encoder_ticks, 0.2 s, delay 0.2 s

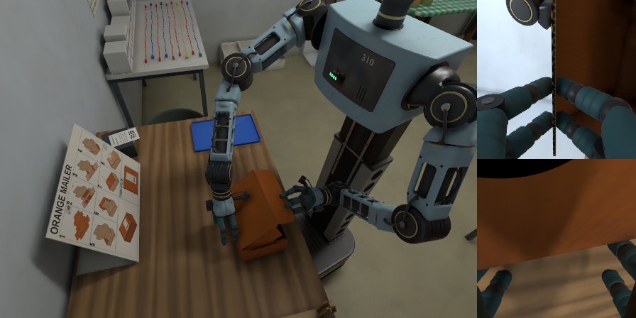R joints 69 6 -116 56 94 -34 -29, 521 28 53, 15 35 -92, 15 92 37, 90, tips 19 -53 131, 19 53 131, -19 53 131, -19 -53 131. L joints 20 30 -108 87 -90 -97 126, 336 85 156, 95 -17 25, 25 -5 -97, 0, tips 19 4 129, 19 -9 129, -19 -9 128, -19 4 130. Torso joints 852. Base. Camera 680 408 897, -31 -57 -76, -88 48 0
2833,2120,732,2688,3120,1664,1712,90,19,-53,131,19,53,131,-19,53,131,-19,-53,131,2278,2388,820,3038,1023,945,3481,0,19,4,129,19,-9,129,-19,-9,128,-19,4,130,852,0,0,2048

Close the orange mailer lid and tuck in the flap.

2833,2120,731,2688,3118,1665,1717,90,19,-53,131,19,53,131,-19,54,131,-19,-53,131,2283,2439,824,3151,1092,1004,3421,0,19,6,129,19,-11,129,-19,-11,129,-19,6,130,852,0,0,2048
